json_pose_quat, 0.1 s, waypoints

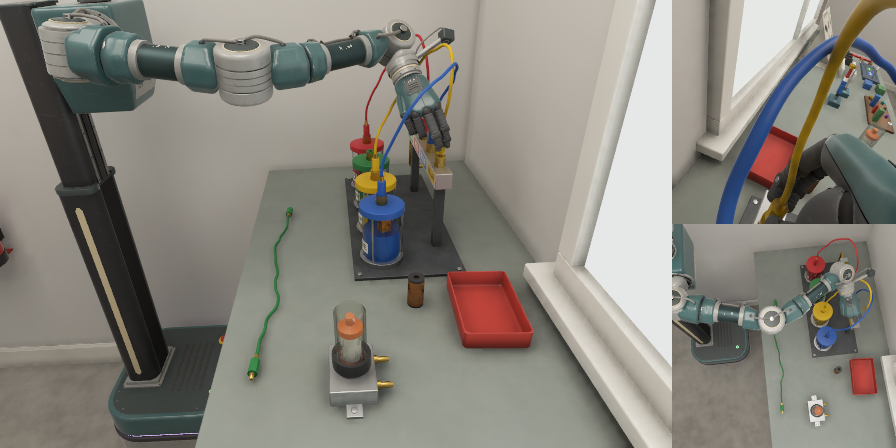R 751 -214 1042, 35 -5 -94, -1 -100 6, 9, tips 15 35 124, 24 59 125, 6 59 125, -10 43 56, -22 42 51. Base. Camera 539 -1079 1356, 0 87 -49, 100 -2 -5
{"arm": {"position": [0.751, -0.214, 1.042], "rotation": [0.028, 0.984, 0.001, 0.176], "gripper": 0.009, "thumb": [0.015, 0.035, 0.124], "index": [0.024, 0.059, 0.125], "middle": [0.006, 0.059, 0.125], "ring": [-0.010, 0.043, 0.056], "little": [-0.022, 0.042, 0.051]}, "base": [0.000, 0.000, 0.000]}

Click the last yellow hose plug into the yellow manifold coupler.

{"arm": {"position": [0.751, -0.212, 1.033], "rotation": [0.024, 0.984, 0.002, 0.174], "gripper": 0.000, "thumb": [0.017, 0.057, 0.115], "index": [0.022, 0.048, 0.122], "middle": [0.006, 0.045, 0.119], "ring": [-0.011, 0.043, 0.056]}}
